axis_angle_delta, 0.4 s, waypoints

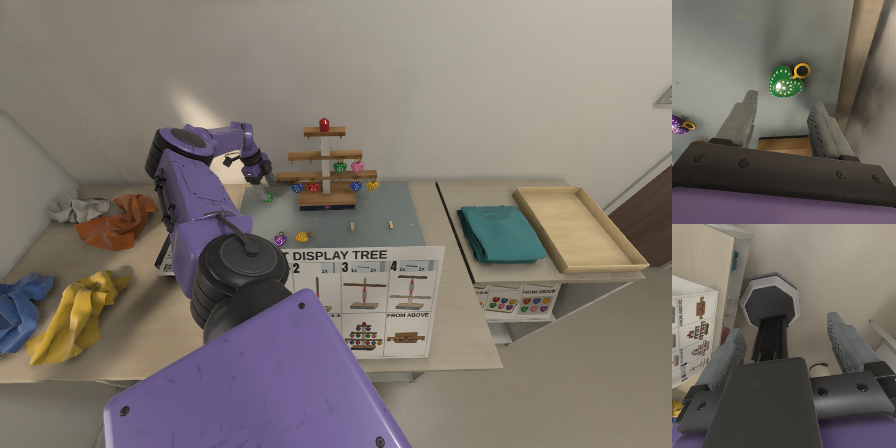R 385 -177 391, 0 0 -100, 0 -100 0, 94. L 253 758 58, 14 -16 -98, 75 66 0, 57. Base. Head 57 52. Camera 91 64 710, 34 52 -78, 84 -54 0

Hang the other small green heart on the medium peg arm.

right position: 0.0 0.0 0.0
left position: 0.0 0.1 -3.1; rotation: 0.80 0.15 0.59 0.8
base: 0.0 0.0 0.0
